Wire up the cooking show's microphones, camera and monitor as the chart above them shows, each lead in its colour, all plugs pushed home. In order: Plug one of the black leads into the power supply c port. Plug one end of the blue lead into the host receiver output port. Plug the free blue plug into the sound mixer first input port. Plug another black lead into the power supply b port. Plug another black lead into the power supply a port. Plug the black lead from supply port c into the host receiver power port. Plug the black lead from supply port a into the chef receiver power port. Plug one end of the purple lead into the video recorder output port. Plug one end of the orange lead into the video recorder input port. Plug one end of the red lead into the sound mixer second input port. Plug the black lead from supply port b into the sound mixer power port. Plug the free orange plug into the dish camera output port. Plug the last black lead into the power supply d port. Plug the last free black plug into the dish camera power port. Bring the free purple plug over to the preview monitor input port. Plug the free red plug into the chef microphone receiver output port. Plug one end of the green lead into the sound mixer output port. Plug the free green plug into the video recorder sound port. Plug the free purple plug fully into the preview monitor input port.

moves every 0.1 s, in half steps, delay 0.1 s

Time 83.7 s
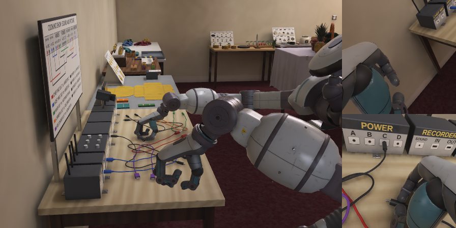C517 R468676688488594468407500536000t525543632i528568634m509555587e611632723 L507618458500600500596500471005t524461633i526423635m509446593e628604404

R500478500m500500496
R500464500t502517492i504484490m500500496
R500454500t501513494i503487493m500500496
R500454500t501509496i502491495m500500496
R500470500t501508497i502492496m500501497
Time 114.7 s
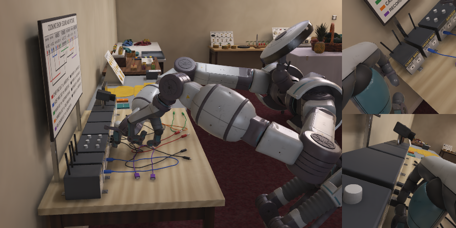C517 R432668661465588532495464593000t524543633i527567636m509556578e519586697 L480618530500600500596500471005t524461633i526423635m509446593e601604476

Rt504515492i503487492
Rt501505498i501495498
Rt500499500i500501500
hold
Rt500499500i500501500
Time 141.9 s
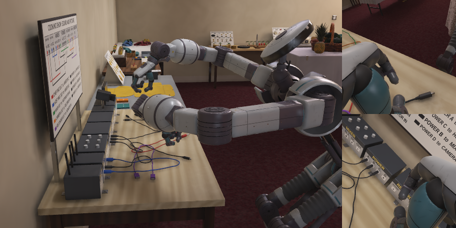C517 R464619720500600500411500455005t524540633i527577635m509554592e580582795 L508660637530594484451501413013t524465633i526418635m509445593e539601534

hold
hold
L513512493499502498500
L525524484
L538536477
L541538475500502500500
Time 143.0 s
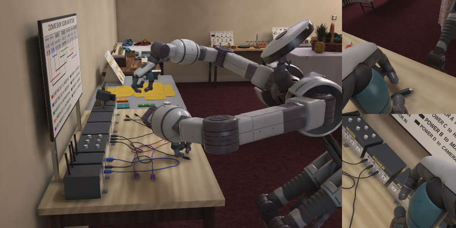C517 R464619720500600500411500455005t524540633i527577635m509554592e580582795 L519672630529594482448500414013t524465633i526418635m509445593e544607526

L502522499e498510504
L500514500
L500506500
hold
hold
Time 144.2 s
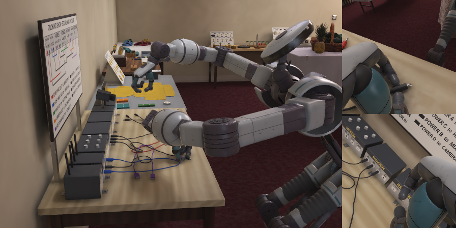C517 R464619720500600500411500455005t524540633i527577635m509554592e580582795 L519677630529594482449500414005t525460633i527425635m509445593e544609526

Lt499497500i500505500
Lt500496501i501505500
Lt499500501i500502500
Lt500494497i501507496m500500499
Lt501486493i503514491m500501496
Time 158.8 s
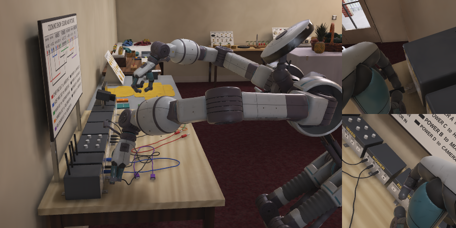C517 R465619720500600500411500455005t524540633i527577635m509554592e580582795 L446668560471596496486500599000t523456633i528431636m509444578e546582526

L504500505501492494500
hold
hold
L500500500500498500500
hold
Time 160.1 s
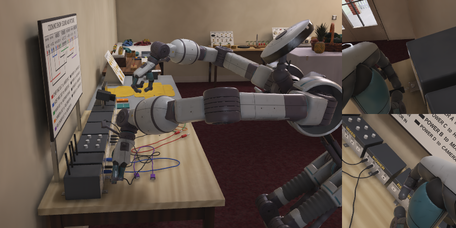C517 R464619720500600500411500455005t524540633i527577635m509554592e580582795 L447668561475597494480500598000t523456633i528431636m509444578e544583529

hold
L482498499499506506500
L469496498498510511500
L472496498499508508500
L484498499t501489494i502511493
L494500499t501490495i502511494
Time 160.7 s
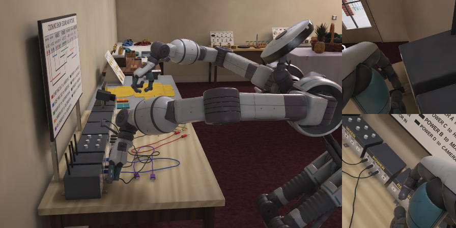C517 R464619720500600500411500455005t524540633i527577635m509554592e580582795 L442667561470595495485500599000t523456633i528431636m509444578e544583529

L499504498t501491496i502509495
L499506498
L498506497
hold
L497502500t502489495i501511494
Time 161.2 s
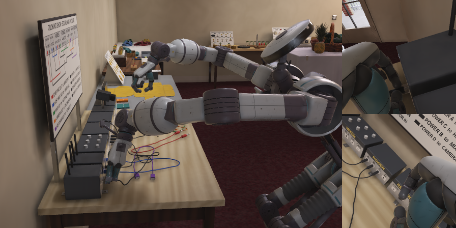C517 R464619720500600500411500455005t524540633i527577635m509554592e580582795 L442668560469595495485500599000t523456633i529431636m509444578e544584529

L496500501t502487493i501513492
L494500502500498500500t503485492i502515491
L493500500500496500500t504483491i504517489
L493502500t504482490i504519488
L492502499500496500500t504481489i504519487e495496511
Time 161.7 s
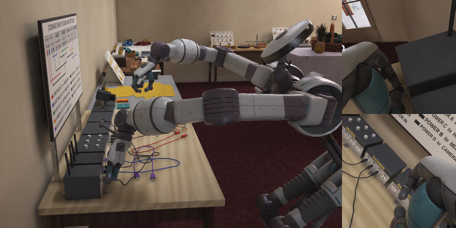C517 R465619720500600500411500455005t524540633i527577635m509554592e580582795 L441668560469595495484500599000t522456633i527431636m509444578e543584530

L492502499
L492502499
L490502500500498500500
L489502498
L489502498
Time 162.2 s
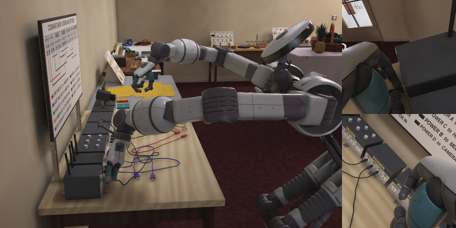C517 R465619720500600500411500455005t524540633i527577635m509554592e580582795 L440668560469595494482500598000t521456632i528431636m509444578e543584531

L489502498
L489502498
L487502499
L486502498
L489502498
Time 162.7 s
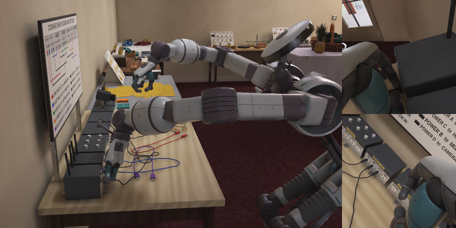C517 R465619720500600500411500455005t524540633i527577635m509554592e580582795 L439668560469595494481500598000t520455632i528431636m509444578e542584532

hold
L490502500
hold
hold
L499502498499508506500
L507500500499514508500
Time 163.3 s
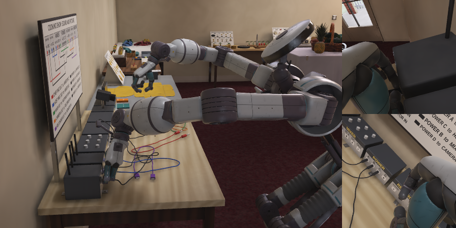C517 R465619720500600500411500455005t524540633i527577635m509554592e580582795 L439668560469595494481500598000t520455632i528431636m509444578e542584532

L507500500
L506500501t505485492i503516490
L504498502500502500500
Lt505483491i504518489
Lt504481489i504519487
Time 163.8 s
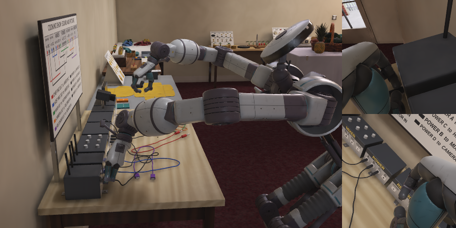C517 R464619720500600500411500455005t524540633i527577635m509554592e580582795 L439668560465594496488500599000t522456633i527431636m509444578e544583529

Lt503485492i503515491
Lt501495498i501505498
Lt500501500i499500500
Li499499500
Lt500501500i499499500
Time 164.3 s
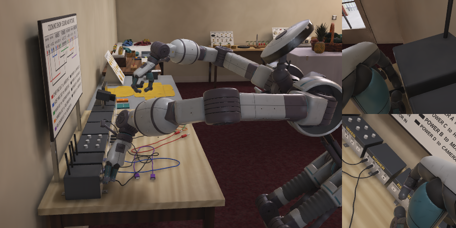C517 R464619720500600500411500455005t524540633i527577635m509554592e580582795 L440668560465594496488500599000t523457633i528431637m509444578e544583528

Lt500501500i500499500
Lt500504500i499497500
Lt500506500i499492499m500501504
Lt501504500i499491498m500501507
Lt501501500i499496499m500500507
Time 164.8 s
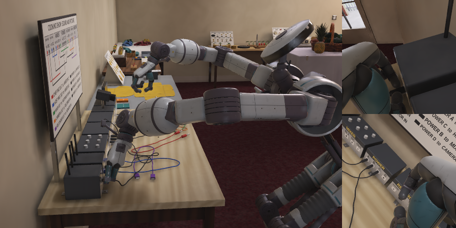C517 R464619720500600500411500455005t524540633i527577635m509554592e580582795 L440668560465594496488500599004t523460633i527427636m509444579e544583528

Lt501499501m500500507
Lt501498500i500501500m500500507
Li500501500m500501506
Lm500501504
hold
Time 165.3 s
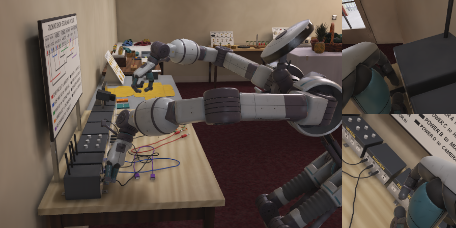C517 R464619720500600500411500455005t524540633i527577635m509554592e580582795 L440668560465594496488500599006t524460633i526423635m509445591e544583528

R500500497t500497500i500503500 L500498500
R503506480499502498500t500494500i499506500 L506482501
R507514458496504498500t500491500i499508500 L516462501e510476490
R511524433496508498500t500493501i499506500 L530440500e519462481
R513528416493510497500t500496500 L542430499500504500500e529452472
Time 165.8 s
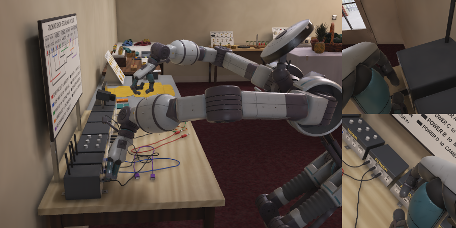C517 R465621714501600498410500457016t524533633i526584635m509554592e579582795 L442662561465594496488500599005t524460633i526423635m509446592e545581527

R517534404493510497500t500499500 L545432494500514497500
R515530398493510497500 L538434485501526494500
R516532397493512497500e458490469 L532448479501536492500
R515530395490512497500e459484468 L525460477500540490500
R516532397490512497500 L522468476499540491500
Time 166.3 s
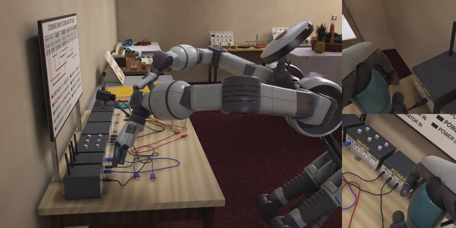C517 R469629689503600492406500466019t524531633i525585635m509554592e570581788 L452646558468595502508500600005t524460633i526423635m509446592e556570515

R515532398492510499500 L521470478500538493500
R516532399492510499500 L519474479500538493500e552492450
R516530397492512499500 L520476476498540494500e554494451
R516530397492512499500e447492447 L521478478498540494500e553516447
R516530397492512499500e447494444 L521480478498538494500e548530448
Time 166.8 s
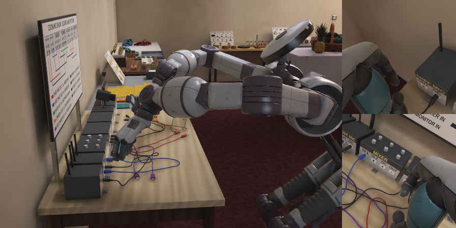C517 R473637662504599484403500476019t524531633i525585635m509554592e557579778 L457640552477597510542501591005t524460633i526423635m509446592e569567502

R516530397492510499500e447496440 L520482476498538494500e549518455
R516530397492510499500 L519482479498540494500
R518530398490512500500 L520480480496540495500
R518530398490512500500 L522480479498538497500
R518536398492512499500e448512424 L521480478498538497500
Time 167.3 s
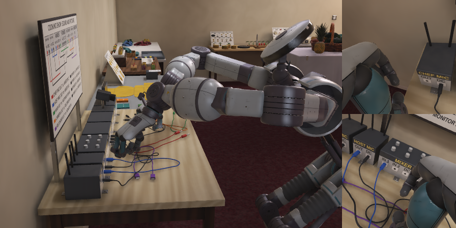C517 R477645635504597476401500486019t524531633i525585635m509554592e543579761 L463635547487598513571501570005t524460633i526423635m509446592e582571491

R516536399492510499500e450512420 L521482478496540495500e543528467
R516540399490510500500e452520421 L519482479495540496500e539530469
R515544405491510501500e456528419 L519482479495538496500
R517544414493510500500e462528427 L520480480495538496500
R513540426493508500500 L522480479496538498500
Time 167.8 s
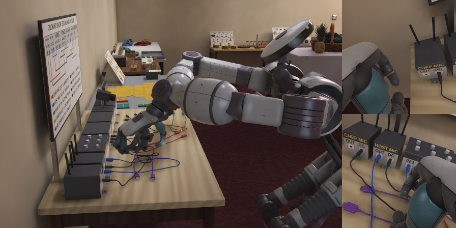C517 R481655609502595469400501496019t524531633i525585635m509554592e530583741 L469630542495599511591500542005t524460633i526423635m509446592e592576483

R509530444494506502500 L523480481494540499500
R506520461496504501500 L520478480494540499500
R506510481 L521478482494540499500e529504486
R501504494 L523478481494538499500e528504487
L523478481494538499500e526504488
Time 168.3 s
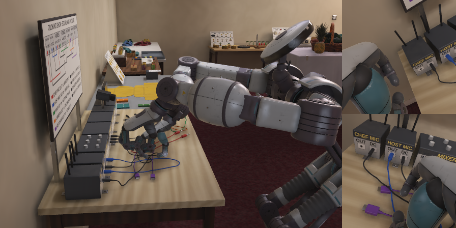C517 R483661598501594466400501500019t524531633i525585635m509554592e525589729 L474624536499600506600501507005t524460633i526423635m509446592e601579478

L523480481494538499500e525506490
L519480481494536499500
L517482483496532501500
L512486489496524501500
L509490491497516500500
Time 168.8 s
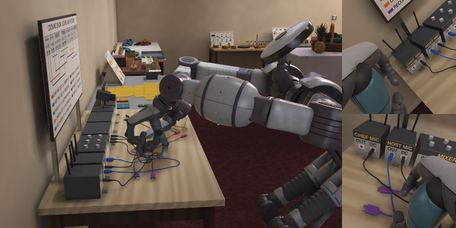C517 R483661598501594466400501500019t524531633i525585635m509554592e525589729 L480619532500600501597501476005t524460633i526423635m509446592e607580476

L505496496
L502500499500502500500
hold
hold
R502510486
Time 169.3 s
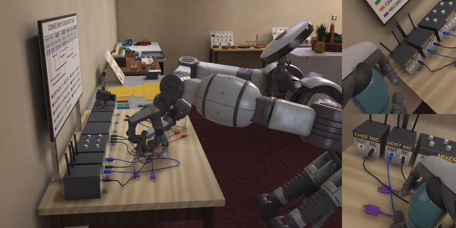C517 R483661598501594466400501500019t524531633i525585635m509554592e525589729 L480619531500600500596500471005t524460633i526423635m509446592e608581475

R505522469501498502500
R507534455501496502500
R506538451501494502500
R506538454e487522455
R506538464498496501500e491520467
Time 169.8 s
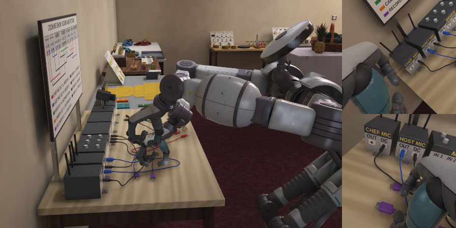C517 R484668589501594467400500497019t524531633i525585635m509554592e522593722 L480619531500600500596500471005t524460633i526423635m509446592e608581475

R505536476
R502534489 L500500500
R499528496
R500522500
R500512500
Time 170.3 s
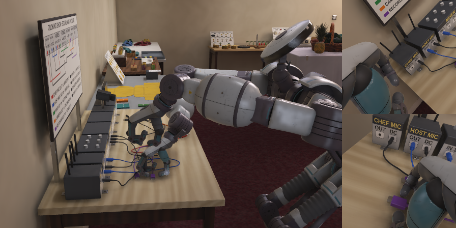C517 R485676584501594466400500495019t524531633i525585635m509554592e520598716 L480619531500600500596500471005t524460633i526423635m509446592e608581475

hold
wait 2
Rt499503501i500497500
Rt499504501i500495501
hold
R498506501t500504500i501495500
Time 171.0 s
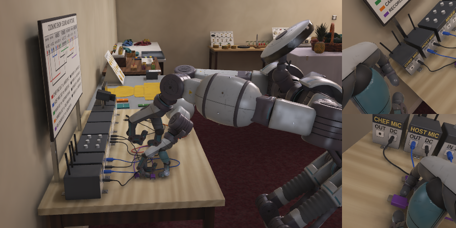C517 R485676584501594466400500495016t524532633i526583635m509554592e520599716 L481618531500600500596500471005t524460633i526423635m509446592e608581475

Ri501495500
Ri501495500
Rt499502501i500495500
Rt499503501i500495500
Rt499503501i500495500
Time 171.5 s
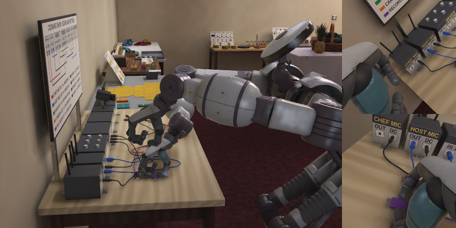C517 R485677584501594466400500495008t525536633i527575636m509554592e520599716 L481618531500600500596500471005t524460633i526423635m509446592e608581475

Rt500502499i501497498
Rt501510496i502490494m500500497
Rt501517492i503484490m500499496
R497500500t501519492i503483490
R500492500t502520492i504481490m500500496
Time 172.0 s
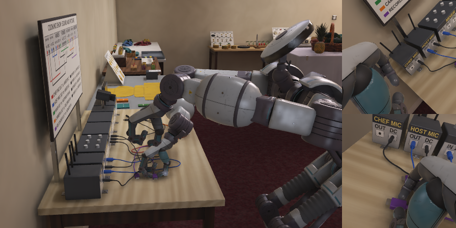C517 R485677584501594466400500495005t525538632i527573635m509554590e520599716 L481618531500600500596500471005t524460633i526423635m509446592e608581475

R500480500i504481489m500500496
R500468500t501516493i501483491m500500496
R500458500t501512495i503487493m500500496
R500454500t501508497i502490495m500500496
R500462500m500500496
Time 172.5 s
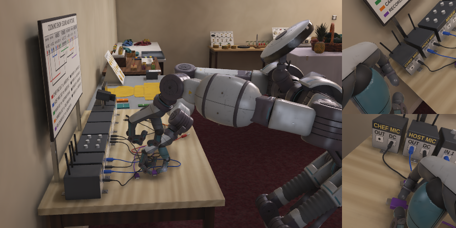C517 R485671584501594466400500496004t524539633i527573636m509554584e521596717 L480618531500600500596500471005t524460633i526423635m509446592e608581475

R500480500m500500497e502480499
hold
Rm500502498
hold
hold
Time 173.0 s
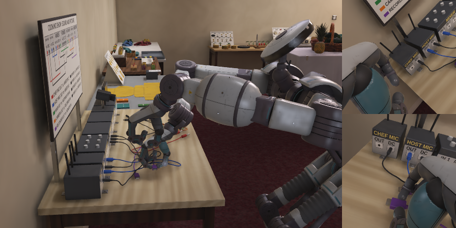C517 R485666584501594466400500495005t525538633i527573636m509555579e521592717 L480618531500600500596500471005t524460633i526423635m509446592e608581475

R511498509502508499500
R524496520503516500500
R542496531503526500500t501510496i502489494
R551496540504534499500t501512495i502487493
R558496542506538498500t502514494i503485492
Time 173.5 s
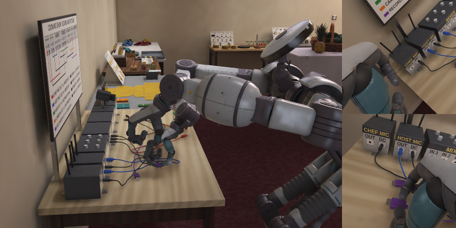C517 R491665589497594467400500509006t525538633i527573636m509556578e521591718 L480618531500600500596500471005t524460633i526423635m509446592e608581475

R559496544507540500500t502516493i504483490
R562496544507540500500t502518492i504482489e496486478
R560496545508540497500t502520491i501480488e497484475
R560496545508540497500i497481488
R559496544508540497500
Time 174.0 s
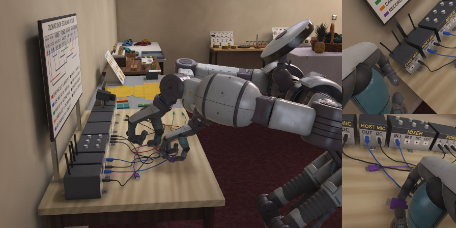C517 R506664601487596473410500543005t524538633i527573636m509556578e521589714 L480618531500600500596500471005t524460633i526423635m509446592e608581475

R559498544508540494500e499470461
R557498545508540494500e502438459
R558494547506540495500e508418457 Le502508499
R556494550506540495500e513414463
R536476563505540496500e524396485
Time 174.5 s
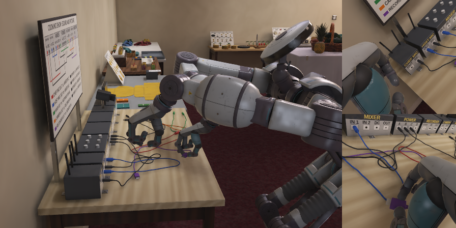C517 R521664613482597482430500571005t524539633i528573636m509556578e521580707 L480619531500600500596500471005t524460633i526423635m509446592e608581475

R515466578504538495500e533394515
R483452586503530498500e539404551
R459448587502520499500e539432578
R443452588500514500500
R436460589500512503500t504518492i503482489
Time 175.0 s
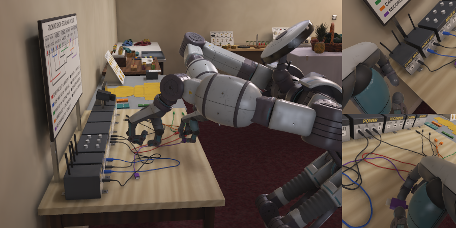C517 R519653633480597488450500587005t524539633i528573636m509556578e529557714 L481618531500600500596500471005t524460633i526423635m509446592e608581475

R433472591500512503500t503514493i502485491m500500499e528510600
R431480589500512503500t503513494i503487492e529516598
R431490589499512506500t502511496i502489494
R433496591499510506500t502513495i503487493
R431498592499510506500t502515493i502485491m500500501
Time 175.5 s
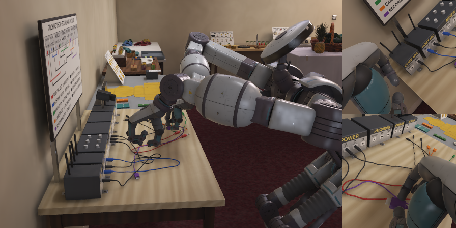C517 R501648656476596489459500591006t525538633i527573636m509556578e537558740 L480619531500600500596500471005t524460633i526423635m509446592e608581475

R431500592499512506500t502517492i503483490e533514570
R431500592500512507500t502519491i503481489e533512563
R433500591500512507500t502520490i504481488e532514558
R431500589499512506500e530516552
R430500591499512506500i502480488e527534554
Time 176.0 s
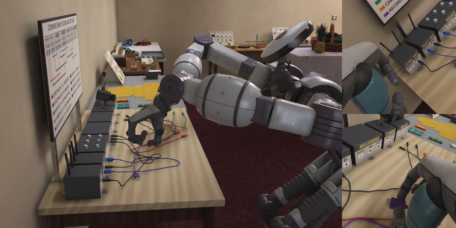C517 R483648680471595490469500595005t525538633i528573636m509556578e546562758 L480619531500600500596500471005t524460633i526423635m509446592e608581475

R430500591499510506500e524548554
R431504592500510507500
R431502589499512508500
R431504589499512508500
R433512588500510507500
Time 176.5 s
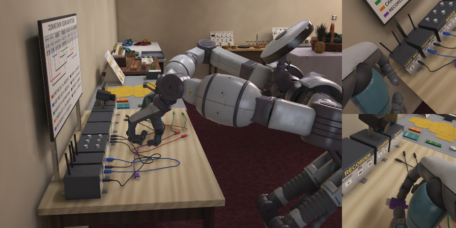C517 R465648704466594492479501598005t525538633i529573636m509556578e553571770 L480618531500600500596500471005t524460633i526423635m509446592e608581475

R433522588500510507500e510520517
R433536585499510506500e501522509
R436542581499510506500e496526505
R444546573500510507500e494526502
R451544562500508507500
